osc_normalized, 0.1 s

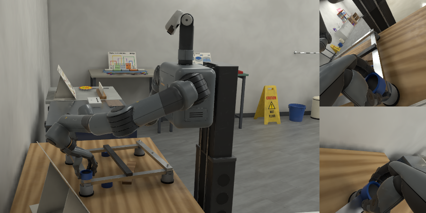R 526 -379 94, 2 -2 -100, 59 -80 3, 41, tips 20 18 124, 26 75 125, 6 77 125, -15 71 121. L 471 -7 92, -5 -4 -100, 92 39 -6, 41, tips 17 -20 123, 26 -77 125, 6 -77 125, -15 -70 121. Base. Camera 546 1445 712, -25 -94 -22, -97 25 3

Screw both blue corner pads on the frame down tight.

[0.002, 0.000, -0.012, 0.000, 0.000, 0.000, 0.44, 0.000, 0.000, 0.000, 0.000, 0.000, 0.000, 0.000, 0.000, 0.000, 0.000, 0.000, 0.000, 0.000, 0.000, 0.000, 0.000, 0.000, 0.000, 0.45, 0.000, 0.000, 0.000, 0.000, 0.000, 0.000, 0.000, 0.000, 0.000, 0.000, 0.000, 0.000, 0.000, 0.000, 0.000]
